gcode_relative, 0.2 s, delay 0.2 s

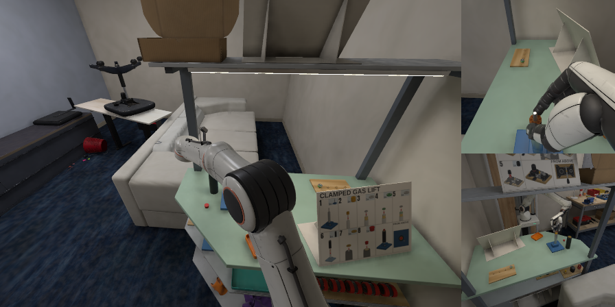R 696 193 220, 56 -14 -81, -23 -97 0, 2, tips 21 53 176, 22 92 178, 9 62 97, -14 57 86, -30 57 78. Base. Camera 30 164 762, 83 6 -56, 7 -100 0

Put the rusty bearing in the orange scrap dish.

G91 G1 X0.3 Y0.0 Z7.7 A0.0 B0.0 C0.0 S0.0
M100 (middle) 0.1 1.2 -2.6
M100 (ring) 0.1 0.6 -2.4
M100 (little) -0.6 0.9 -2.0
